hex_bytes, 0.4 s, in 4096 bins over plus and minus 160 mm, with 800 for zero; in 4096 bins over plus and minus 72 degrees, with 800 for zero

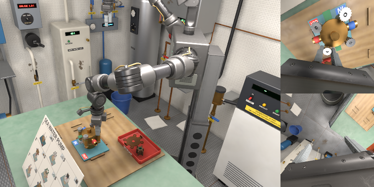R -197 366 1560, 0 100 0, -9 0 -100, 110. L -172 776 901, 0 100 0, -3 0 100, 25. Base. Camera 909, 3 51 86, 100 -7 0

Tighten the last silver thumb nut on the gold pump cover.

8008008008008008000008018058028057FBDBDFFF800800800
